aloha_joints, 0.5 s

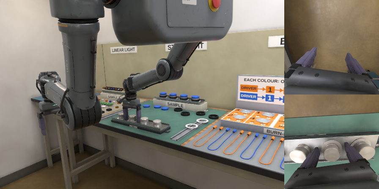R joints 33 -1 3 45 14 -78 56, 597 -267 31, 0 0 -100, 95 31 0, 81. L joints 12 -3 -2 91 -11 -104 13, 500 199 132, 0 0 -100, 0 100 0, 94. Torso joints 569. Base. Camera -436 466 450, 77 -61 -21, -63 -77 -6
[0.218, -0.054, -0.030, 1.587, -0.196, -1.811, 0.232, 1.00, 0.584, -0.023, 0.061, 0.783, 0.248, -1.359, 0.978, 0.86, 0.569, 0.000, 0.000, 0.000]

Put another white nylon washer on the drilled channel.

[0.217, -0.054, -0.031, 1.588, -0.196, -1.812, 0.232, 1.00, 0.494, 0.000, 0.020, 1.038, 0.291, -1.533, 0.946, 0.86, 0.569, 0.000, 0.000, 0.000]
